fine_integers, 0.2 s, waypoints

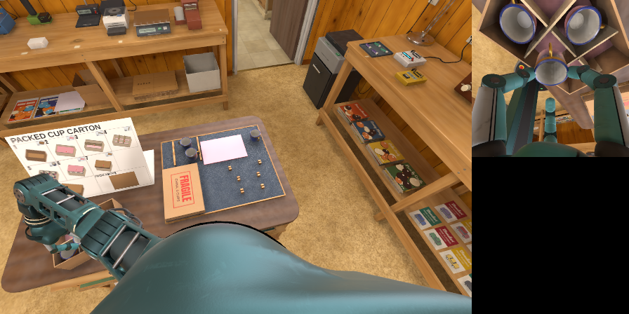R 359 430 120, -10 -19 -98, 55 -83 11, 60, tips 0 -34 153, 32 19 154, -38 22 152. Base. Camera 99 -16 824, 54 -13 -83, -23 -97 0
35889,42970,11988,28515,8493,-2239,6015,0,-3373,15255,3213,1855,15384,-3836,2215,15246,0,0,0

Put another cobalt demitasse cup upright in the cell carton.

35889,42970,8588,28664,8418,-2131,4617,0,-2891,15133,2648,1525,15274,-3851,2250,15251,2,-2,1
